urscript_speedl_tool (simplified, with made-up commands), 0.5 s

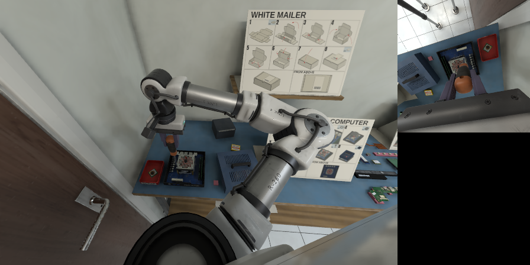R -102 376 320, 0 100 0, -99 0 12, 31. Base. Head -16 45. Camera 621, 0 71 71, 100 0 0

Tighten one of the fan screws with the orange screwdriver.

speedl(in_tool([0.000, 0.000, 0.016, 0.00, -0.01, 0.38]), a=5)
rq_move(205)
set_base([0.000, 0.000, 0.000])
set_head([0.00, 0.00])
